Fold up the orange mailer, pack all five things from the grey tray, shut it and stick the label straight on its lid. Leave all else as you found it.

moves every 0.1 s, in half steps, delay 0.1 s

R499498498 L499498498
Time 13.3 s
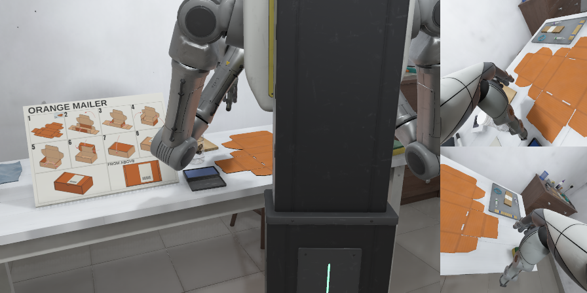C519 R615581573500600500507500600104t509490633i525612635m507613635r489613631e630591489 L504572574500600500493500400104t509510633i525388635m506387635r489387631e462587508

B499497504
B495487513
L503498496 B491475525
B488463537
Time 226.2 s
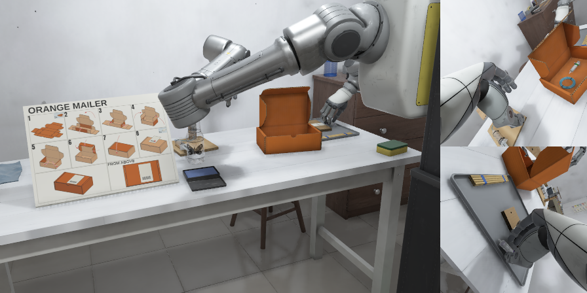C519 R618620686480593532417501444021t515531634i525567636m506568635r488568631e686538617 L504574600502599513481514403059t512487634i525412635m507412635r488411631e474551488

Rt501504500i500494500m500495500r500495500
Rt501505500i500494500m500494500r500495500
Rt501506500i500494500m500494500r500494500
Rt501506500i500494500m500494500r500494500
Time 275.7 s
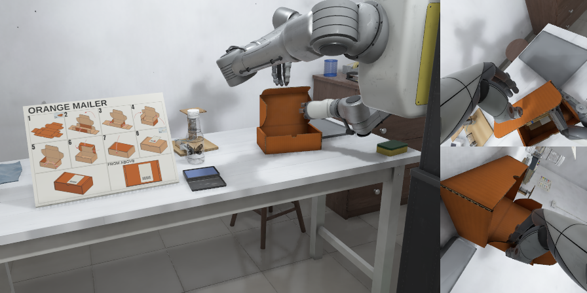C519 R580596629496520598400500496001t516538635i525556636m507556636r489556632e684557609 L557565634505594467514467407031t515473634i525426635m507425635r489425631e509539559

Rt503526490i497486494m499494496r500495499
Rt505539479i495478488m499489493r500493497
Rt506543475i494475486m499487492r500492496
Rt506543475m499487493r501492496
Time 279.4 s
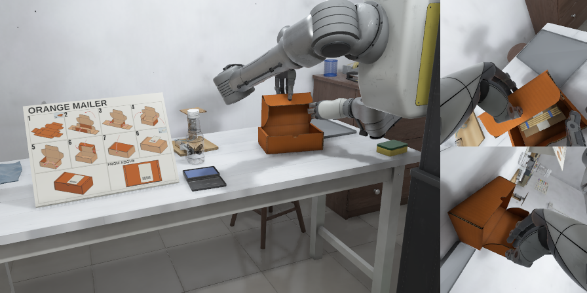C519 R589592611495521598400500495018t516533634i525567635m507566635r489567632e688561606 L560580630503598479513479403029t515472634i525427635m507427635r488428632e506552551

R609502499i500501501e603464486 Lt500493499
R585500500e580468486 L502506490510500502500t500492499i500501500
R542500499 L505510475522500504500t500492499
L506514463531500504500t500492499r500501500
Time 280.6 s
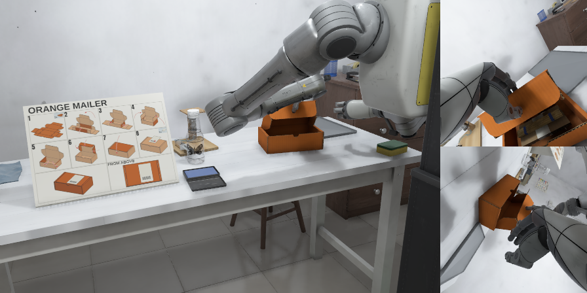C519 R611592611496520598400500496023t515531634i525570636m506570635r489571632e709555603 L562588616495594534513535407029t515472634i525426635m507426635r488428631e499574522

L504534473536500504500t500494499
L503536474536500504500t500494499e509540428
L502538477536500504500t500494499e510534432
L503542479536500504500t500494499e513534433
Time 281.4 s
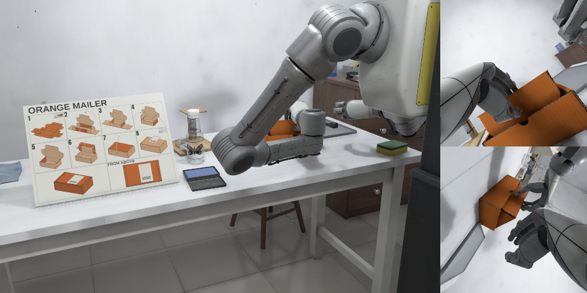C519 R611592611496520598400500496023t515531634i525570636m506570635r489571632e709555603 L563601608489568572510573433029t515471634i525426636m507426635r488428632e504587498

Lt500494499
Lt500493499
Lt500493498
L500496500493498499500t500493498
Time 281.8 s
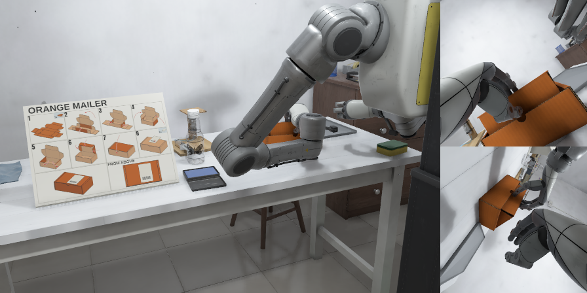C519 R611592611496520598400500496023t515531634i525570636m506570635r489571632e709555603 L563602608489567573509574433029t515472634i525427635m507426635r488428632e504588497

L504494503478498496500t500493498r500502499
L504494504465496493500t499494499
L507494505462496495500t499494499e500488549
L506494504462498495500t499494499r501500500e497482555
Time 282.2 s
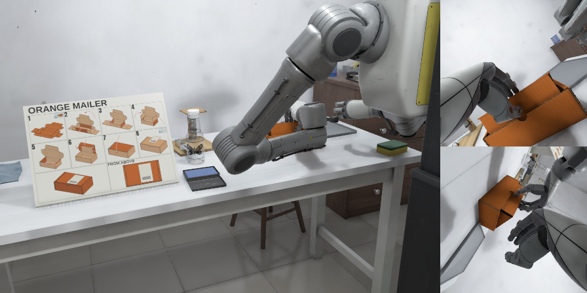C519 R610592611496520598400500496023t515531634i525570636m506570635r489571632e709555603 L564601608491580560513561422028t515471634i525427635m507427635r488429631e505587501

L504494503462498495500t499495499
L503494501461498493500t499496499
L502492499461500493500t499497500i500502500m500503500r499500500
L502494499461500493500t500497500i500502500m500502500e497470555
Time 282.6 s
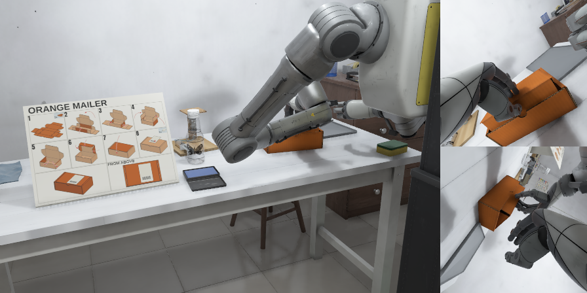C519 R611592611496520598400500496023t515531634i525570636m506570635r489571632e709555603 L564601608495595531516532407021t516466633i525430635m507427635r489429631e504583514

L500498500462500495500t499505501i500498500m500500501r500498500
L501510497466500495500
L500524496476500497500i500498501
L500528496486500498500
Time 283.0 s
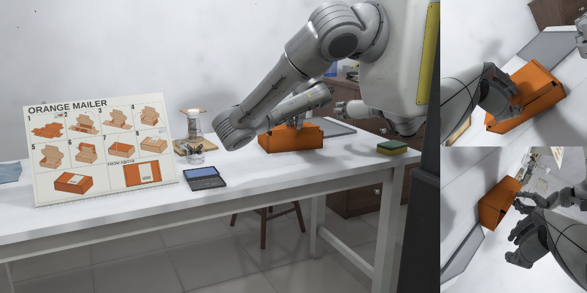C519 R611592611496520598400500496023t515531634i525570636m506570635r489571632e709555603 L565604607499600508517508402027t515470634i525428635m507427636r489427631e505579522

L500520496m499502499
L500514496
L501512497
L499510498i500501499
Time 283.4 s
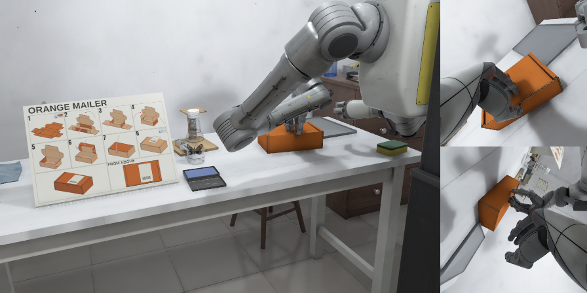C519 R611592611496520598400500496023t515531634i525570636m506570635r489571632e709555603 L565607607499600506517506402027t515471634i525428636m506428635r489427631e505579521

Lm501500500
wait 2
L500508496m500499501
R499494498 L500504496i500500501m500498501
R499482498e498482501 L501492497e499482503
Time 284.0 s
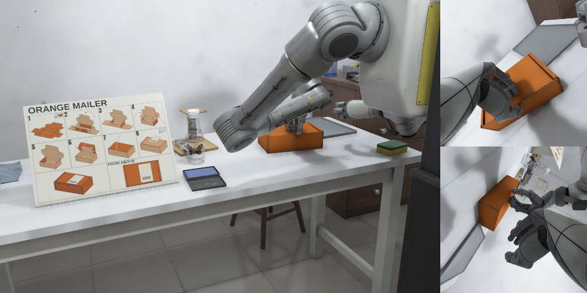C519 R611592611496520598400500496023t515531634i525570636m506570635r489571632e709555603 L565607607499600506517506402026t515471634i525428635m507429635r489427631e505580521

R500466500e498464501 L501474497e498462501
R501452497e500452500 L499454498e499452503
R502444495e501452502 L501442497e498452505
R501446497e501454502 L501444497m500501500e498454505
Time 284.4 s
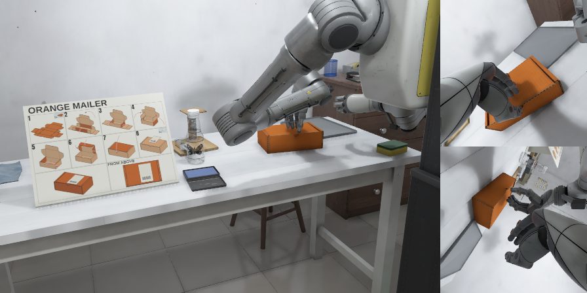C519 R611584611496520598400500496023t515531634i525570636m506570635r489571632e709546603 L565600606499600505517505402027t515471634i525428636m507427636r489427631e505571521

R500454500e498456501 L499454498e499456503
R499460498e498458501 L499460498e500458500
R499464498e497460499 L499462498e502460499
R501474497e497466499 L501474497e501466497
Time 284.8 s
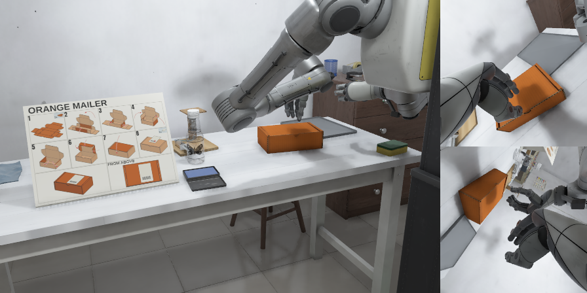C519 R610574611496520598400500496023t515531634i525570636m506570635r489571632e709537603 L565590606499600505517505402027t515471634i525428636m507428636r489427631e505562521

Le501482497
L499498498
hold
hold
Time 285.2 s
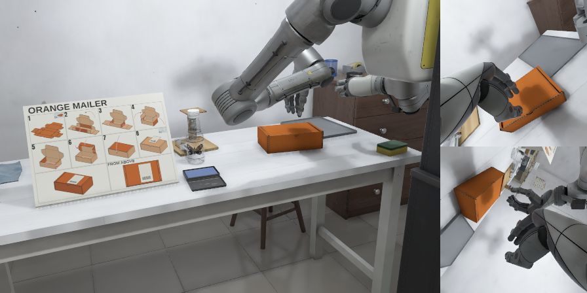C519 R611572611496520598400500496023t515531634i525570636m506570635r489571632e709535603 L565589606499600505517505402027t515471634i525428636m507428636r489427631e505559521

hold
B501502500
B504509500
B508520500
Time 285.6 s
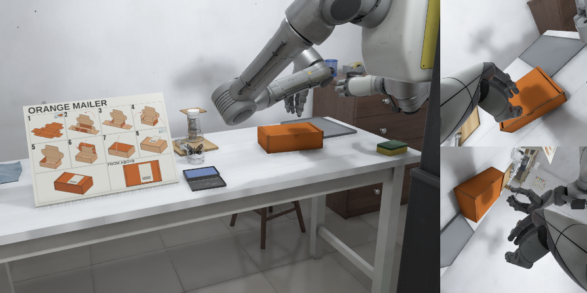C519 R611572611496520598400500496023t515531634i525570636m506570635r489571632e709535603 L565588606499600505517505402027t515471634i525428636m507428636r489427631e504559521

B512532499
B516543499
B520551499
B522556500
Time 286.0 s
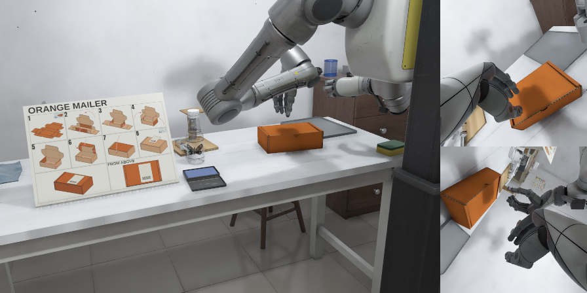C519 R594572611496520598400500496023t515531634i525570636m506570635r489571632e689535603 L548588607499600505517505402027t515471634i525428636m507428636r489427631e485559521

B523559500
B523560499
B522557499
B520552499
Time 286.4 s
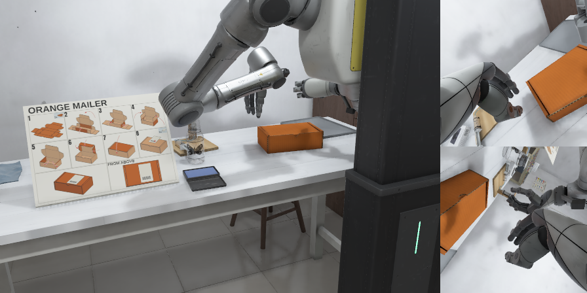C519 R567572611496520598400500496023t515531634i525570636m506570635r489571632e663535603 L521588607499600505517505402027t515471634i525428636m507428636r489427631e458559522

B518544500
B514534500
B509523500
B504511500
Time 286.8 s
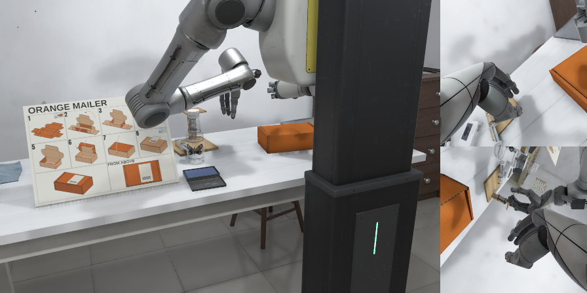C519 R548572612496520598400501496023t515531634i525570636m506570635r489571632e646535604 L502589608499600505517505402027t515471634i525428636m507428636r489427631e442559523

L508496498
hold
hold
hold
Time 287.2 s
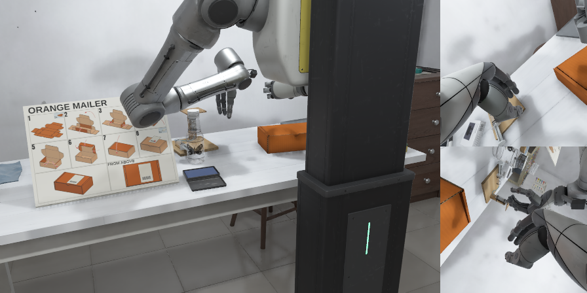C519 R547572612496520598400500496023t515531634i525570636m506570635r489571632e645535604 L502588608499600505516505402027t515471634i525428636m507428636r489427631e441560523

hold
hold
hold
hold
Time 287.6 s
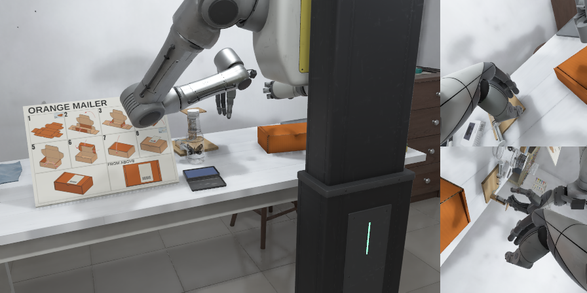C519 R547572612496520598400500496023t515531634i525570636m506570635r489571632e645535604 L501588608499600505517505402027t515471634i525428636m507428636r489427631e441559523

hold
L485472496495512507500i500502500m500501500
L470446495489524514500t500497499i500503499r500502500
L465436493487530518500t501492499i500505499m500503499
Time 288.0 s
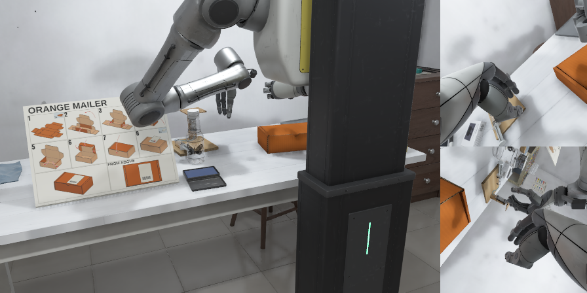C519 R547572612496520598400500496023t515531634i525570636m506570635r489571632e645535604 L499585607495600503511503401026t515471634i525429636m507429636r489427631e437554525

L465436493486530521500t500499500i500501500m500501500
L465436493486530521500t500497500i500502500m500502500
L465438493485530519500t499504501i500498500m500499500
L461444493486530516500i500498500e460424518
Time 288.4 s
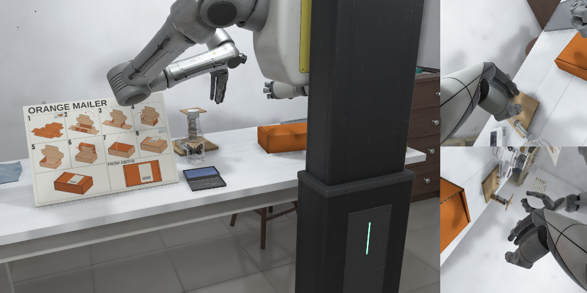C519 R547572612496520598400500496023t515531634i525570636m506570635r489571632e645535604 L492573606482598496491495401020t516467634i525432635m507430635r489429631e430544530

L458452492486530516500
L453462492486532516500t500501500
L452472493485532514500
L447480493484530513500
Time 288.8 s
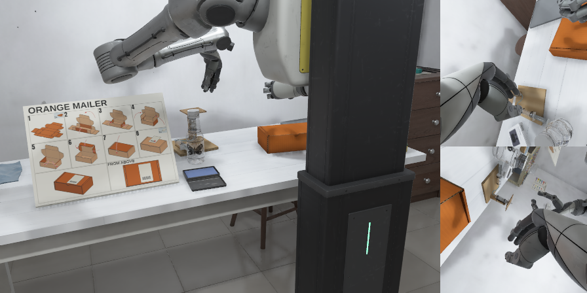C519 R547572612496520598400500496023t515531634i525570636m506570635r489571632e645535604 L482563605469595492470482406024t515469634i525430635m507429635r489429631e422529532

L446484491484530513500
L446488491484532513500
L445490492486532512500
L445488492486532512500
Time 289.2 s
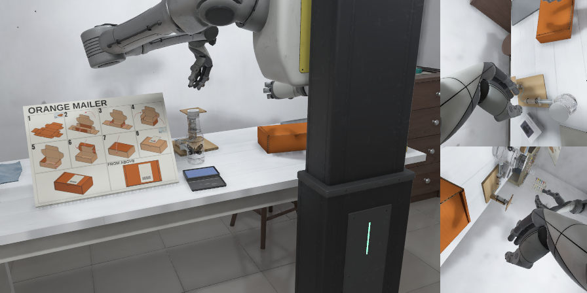C519 R547572612496520598400500496023t515531634i525570636m506570635r489571632e645535604 L470560603457590490451468419024t515469634i525430635m507429635r489429631e416518529

L446488491484532513500
L446490491484530513500
L446490491484530513500
L446488491486532512500
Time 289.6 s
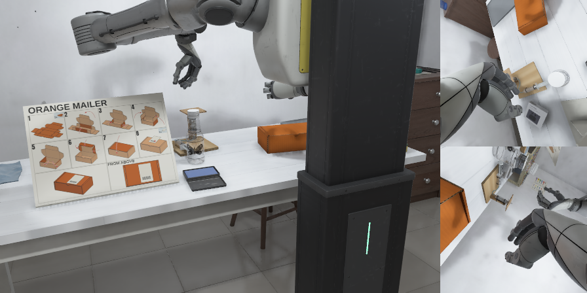C519 R547572612496520598400500496023t515531634i525570636m506570635r489571632e645535604 L456558602446584492436453439024t515469634i525430635m507429635r489429631e411508525

L445488489486532512500
L444490490485532514500
L444490490485532514500
L438492489486532512500
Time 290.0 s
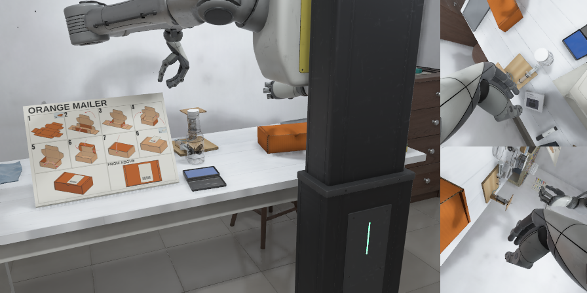C519 R547572612496520598400500496023t515531634i525570636m506570635r489571632e645535604 L445556601438578497429442459024t515469634i525430635m507429635r489429631e410504522

L433496487487532509500
L424498482488532508500
L416502480488534508500
L405506476490536507500
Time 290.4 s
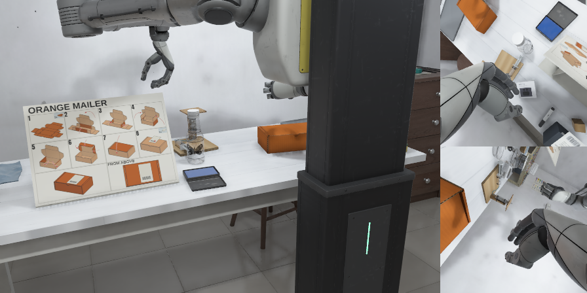C519 R547572612496520598400500496023t515531634i525570636m506570635r489571632e645535604 L430555599433574505427434483024t515469634i525430635m507429635r489429631e407499517

L398508475491536505500
L397510474490536503500
L395510474491536505500
L395512474493536504500
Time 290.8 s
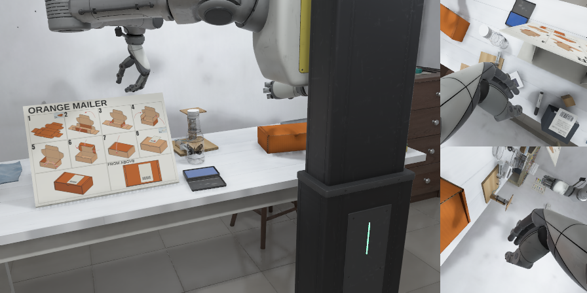C519 R547572612496520598400500496023t515531634i525570636m506570635r489571632e645535604 L406557594434572520428431510024t515469634i525430635m507429635r489429631e403494505

L397512474493536504500
L398514475491536505500
L400522474493536504500e498496483
L409538474496534504500e499504485
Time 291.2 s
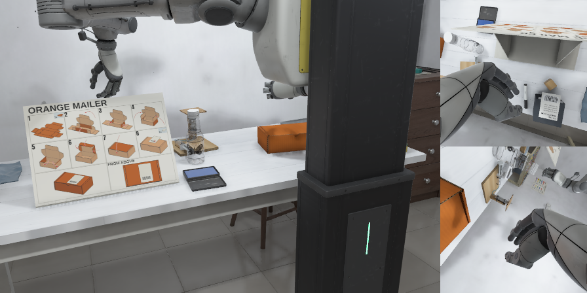C519 R547572612496520598400500496023t515531634i525570636m506570635r489571632e645535604 L383561589440573533435431533024t515469634i525430635m507429635r489429631e402493499

L415556473499532507500
L429574475504530507500
L444586477505526506500
L453592477508522507500
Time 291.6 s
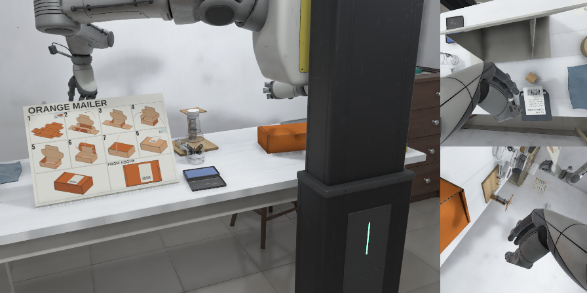C519 R547572612496520598400500496023t515531634i525570636m506570635r489571632e645535604 L365575585446571546447429547024t515469634i525430635m507429635r489429631e402498495

L458588479508520507500
L478554487504514504500
L495518494
hold
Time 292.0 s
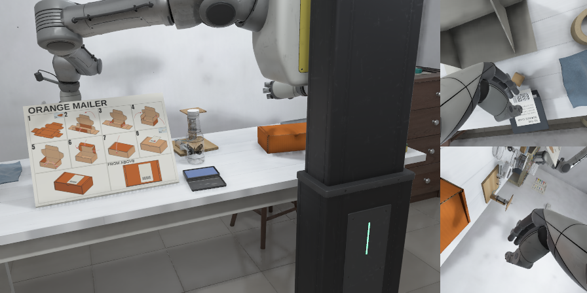C519 R547572612496520598400501496023t515531634i525570636m506570635r489571632e645535604 L358589582450568554454426550024t515469634i525430635m507429635r489429631e403504494

hold
hold
hold
L504498500
hold
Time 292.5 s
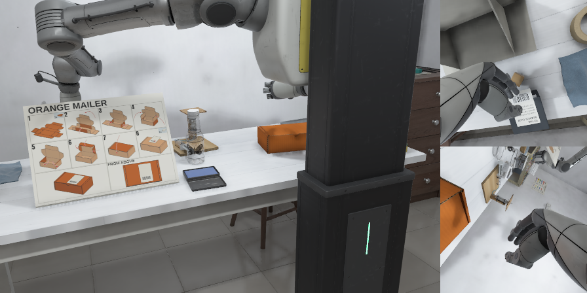C519 R547572612496520598400500496023t515531634i525570636m506570635r489571632e645535604 L358590582450567555455426550024t515469634i525430635m507429635r489429631e403504494

hold
hold
Le500488509
Le498472519
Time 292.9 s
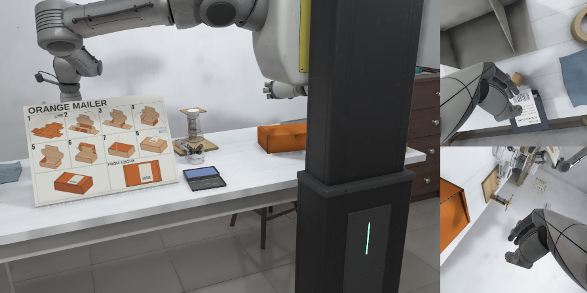C519 R547572612496520598400500496023t515531634i525570636m506570635r489571632e645535604 L358590582450567555455426550024t515469634i525430635m507429635r489429631e403504494

Le498462523
Le499462525
L504496498e501460529
Le502462530
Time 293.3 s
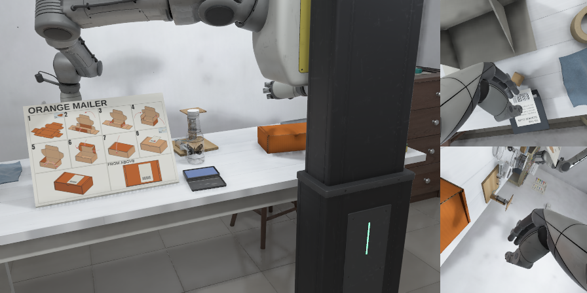C519 R547572612496520598400500496023t515531634i525570636m506570635r489571632e645535604 L358590582450567555455426550024t515469634i525430635m507429635r489429631e402494498

Le503464528
Re499498503 Le505468531
Le506468535
Le507472532
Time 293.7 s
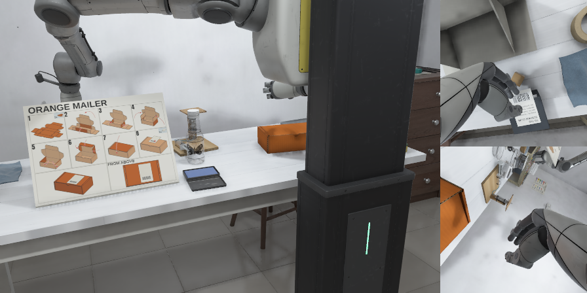C519 R547572612496520598400500496023t515531634i525570636m506570635r489571632e645535604 L358590582450567555455426550024t515469634i525430635m507429635r489429631e403488502

hold
hold
hold
hold
L506516499
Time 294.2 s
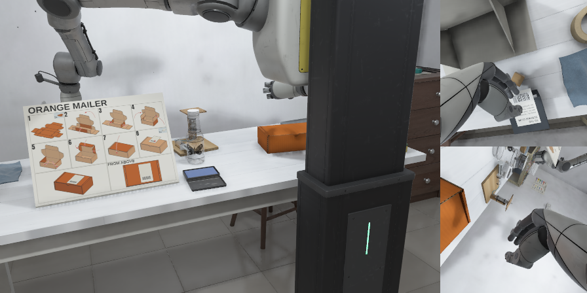C519 R547572612496520598400500496023t515531634i525570636m506570635r489571632e645535604 L358590582450567555455426550024t515469634i525430635m507429635r489429631e404484506

L508534498
L510542497
L508540498e504524521
L508534498e505520520
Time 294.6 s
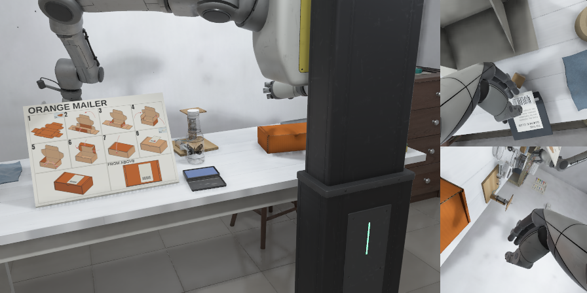C519 R547572612496520598400500496023t515531634i525570636m506570635r489571632e645535604 L359596582450567555455426550024t515469634i525430635m507429635r489429631e404488507

L504526498
L504524498
L500522500
L497520504
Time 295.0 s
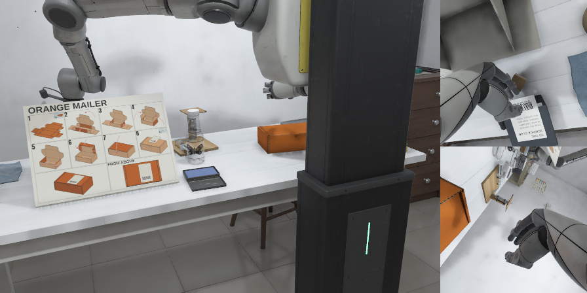C519 R547572612496520598400500496023t515531634i525570636m506570635r489571632e645535604 L360604582450567555455426550024t515469634i525430635m507429635r489429631e405493511

L496518506
L491510513
L488502515
L494498510
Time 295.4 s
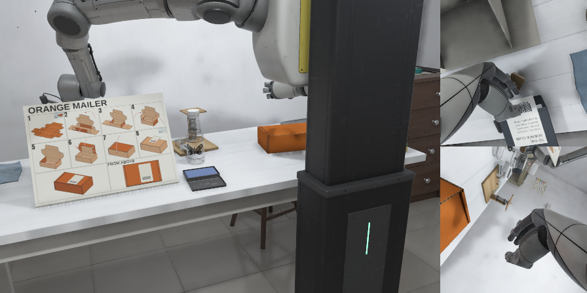C519 R547572612496520598400500496023t515531634i525570636m506570635r489571632e645535604 L357608584450567555455426550024t515469634i525430635m507429635r489429631e406497514

hold
hold
hold
hold
hold
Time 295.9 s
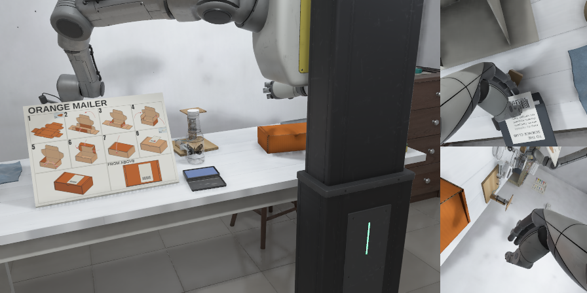C519 R547572612496520598400500496023t515531634i525570636m506570635r489571632e645535604 L357608585450567555455426550024t515469634i525430635m507429635r489429631e406498515

L502496499
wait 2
Lt501493500i500508500m500508500
Lt503482498i500512498m500512498
Li499513497m500513497
Li498512496m499509497
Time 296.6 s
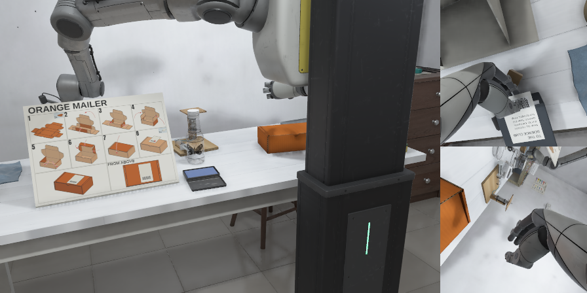C519 R547572612496520598400500496023t515531634i525570636m506570635r489571632e645535604 L356607585450567555455426550004t517459634i525439634m507439634r489429631e406498515

Lt502487497i498513495m499508497
Lt504481494i498514494m499512495
Lt505474491i497515493m499514493
L502500499500500500500t506469486i497516492m499515491
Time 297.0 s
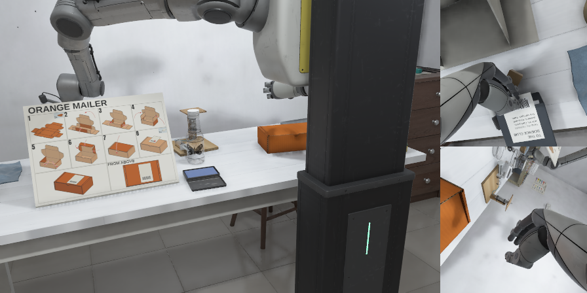C519 R547572612496520598400500496023t515531634i525570636m506570635r489571632e645535604 L357607585450567555455426550000t517459635i525444633m506443633r489429631e406497515

Lt508464482i498517491m501516489
Lt508461480
hold
hold
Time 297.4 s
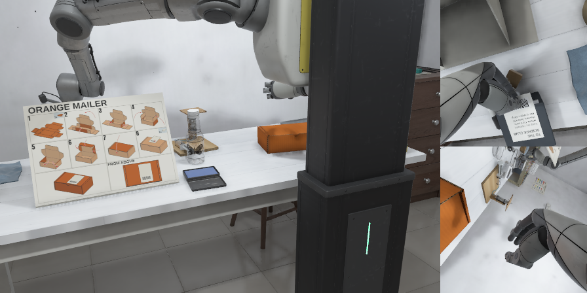C519 R547572612496520598400500496023t515531634i525570636m506570635r489571632e645535604 L356607585450566555456425549000t517458635i520445632m506444633r489429631e406497514

L503494501
L503484501
L503478501
L503476501
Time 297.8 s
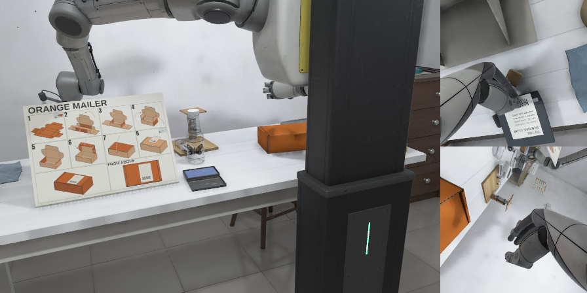C519 R547572612496520598400500496023t515531634i525570636m506570635r489571632e645535604 L356605585450567555456425550000t517457635i520446632m505444633r489429631e406496514

L504472500
L503468501e501482506
L498452505t501493497i502503499m501499500
L497436513t502489495i502505498m502498502
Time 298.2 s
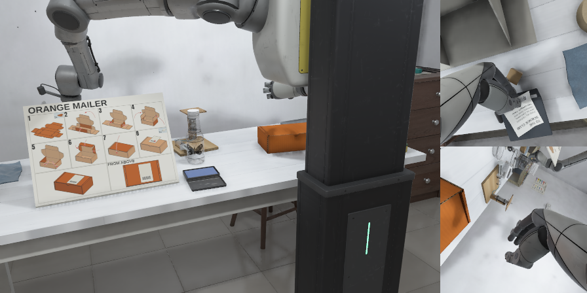C519 R547572612496520598400500496023t515531634i525570636m506570635r489571632e645535604 L356597586450567555455426549000t517457634i521446632m506447631r489429631e405491513

L497430513t503486493i501508497m502497502
L496430511t504481491i500510496
L497426508t505477489i500511494m500501499
L499426507t506472487i499512493m498505497e502464495
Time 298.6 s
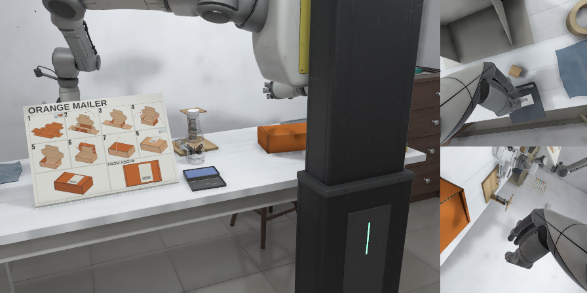C519 R547572612496520598400500496023t515531634i525570636m506570635r489571632e645535604 L355583589450567555455426550000t517457633i524447632m508442633r489429631e405484510

L502426504e502462495
L503432501
L501458497t502491498i497502499m499507497
Lt503486497i497504499m500510495
